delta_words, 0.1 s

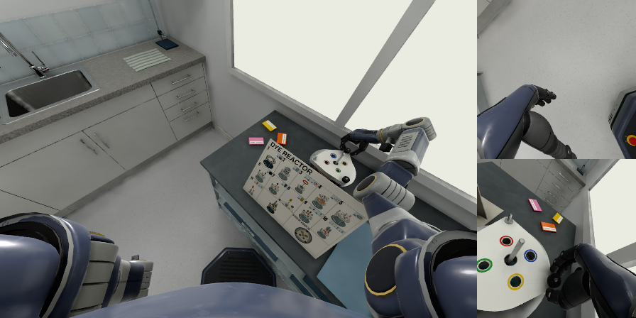R 500 589 456, 0 100 0, -61 0 79, 28, tips 14 25 125, 24 68 126, 6 68 125, -10 41 63, -22 40 57. L -467 975 -58, 43 81 -40, 71 -57 -41, 96, tips 15 12 123, 21 -106 124, 4 -106 125, -13 -107 122, -28 -104 102. Base. Camera 1570, 0 82 57, 100 0 0

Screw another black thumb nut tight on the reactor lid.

R down 1 away 1 tipaway 0 close 11t501506500i500494500m500496500r500499503l500499502 L right 0 B500500500
